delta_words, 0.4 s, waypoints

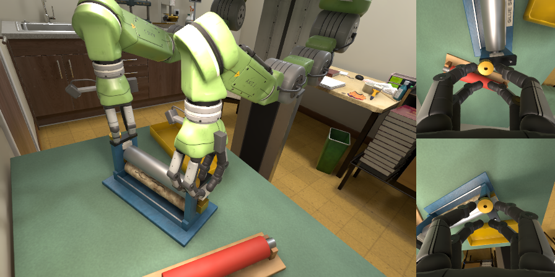R -185 315 479, 6 100 3, -48 0 88, 32, tips 19 -24 146, 18 24 147, -18 12 143, -18 -12 143. L 17 316 315, 5 100 -5, 69 0 72, 31, tips 18 24 146, 18 -23 146, -18 -12 143, -18 12 143. Base. Camera 1336, 6 54 84, 99 -11 0

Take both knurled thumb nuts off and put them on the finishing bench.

R right 1 near 15 cw 52 open 2t500499500i500501499m500512504r500488503 L left 13 near 5 cw 50 open 3t500501500i500497500m500488504r500513504 B500500500
